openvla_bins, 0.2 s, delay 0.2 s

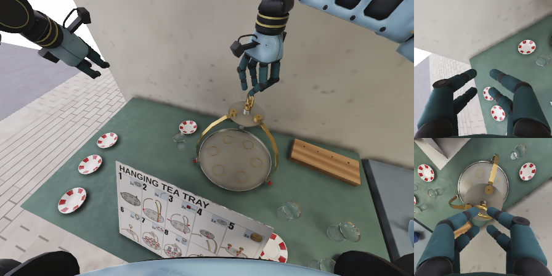R 130 -143 427, 0 61 79, -51 -68 53, 12, tips 19 -15 131, 19 14 131, -19 14 131, -19 -14 131. L -327 -218 453, 0 -4 100, 71 71 3, 21, tips 19 18 131, 19 -18 131, -19 -18 131, -19 18 131. Base. Head 0 52. Camera 634, 0 -61 -79

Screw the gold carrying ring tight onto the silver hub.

128 128 128 128 87 75 28 128 128 128 128 128 128 128 128 128 128 128 128 128 128 128 128 128 128 47 128 128 128 128 128 128 128 128 128 128 128 128 128 128 128 128 128
